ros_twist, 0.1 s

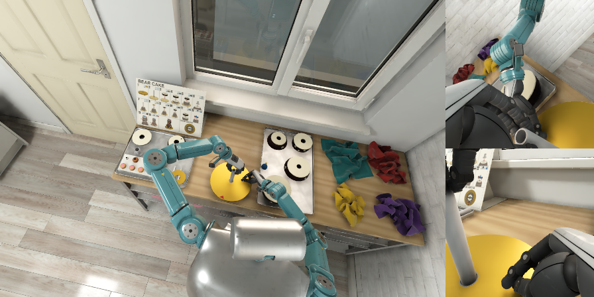R 479 148 46, -28 62 -74, 91 41 1, 0, tips 13 53 120, 25 45 124, 7 45 63. L 449 212 173, 0 -1 -100, -19 98 -1, 13, tips 16 -30 124, 24 -58 125, 7 -57 125. Base. Camera -47 130 1263, 47 15 -87, 42 -90 7

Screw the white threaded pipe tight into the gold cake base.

right_twist: {linear: {x: 0.000, y: 0.000, z: 0.000}, angular: {x: 0.00, y: 0.00, z: 0.00}}
right_gripper: {position: 0.000}
right_thumb: {thumb_x: 0.000, thumb_y: 0.000, thumb_z: 0.000}
right_index: {index_x: 0.000, index_y: 0.000, index_z: 0.000}
right_middle: {middle_x: 0.000, middle_y: -0.002, middle_z: 0.012}
left_twist: {linear: {x: -0.006, y: -0.005, z: -0.001}, angular: {x: 0.00, y: 0.00, z: -0.63}}
left_gripper: {position: 0.000}
left_thumb: {thumb_x: 0.000, thumb_y: 0.000, thumb_z: 0.000}
left_index: {index_x: 0.000, index_y: 0.000, index_z: 0.000}
left_middle: {middle_x: 0.000, middle_y: 0.000, middle_z: 0.000}
cmd_vel: {linear: {x: 0.000, y: 0.000}, angular: {z: 0.00}}
